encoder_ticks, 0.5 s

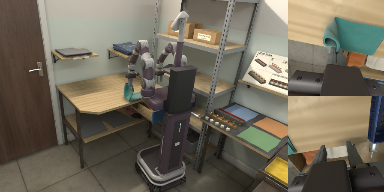R joints -1 28 14 101 -1 41 -8, 448 -182 916, -6 -1 -100, 18 -98 0, 51. L joints -1 10 17 117 -7 36 16, 381 201 959, 0 7 -100, 18 -98 -7, 5. Torso joints 674. Base. Camera -1320 1018 1744, 78 -45 -43, -47 -88 6
2033,2367,2203,3193,2037,2512,1957,51,2042,2164,2239,3376,1973,2462,2231,5,674,0,0,2048

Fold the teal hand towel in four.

2033,2367,2203,3194,2037,2512,1956,51,1861,2247,2249,3298,1908,2488,2464,4,674,0,0,2048
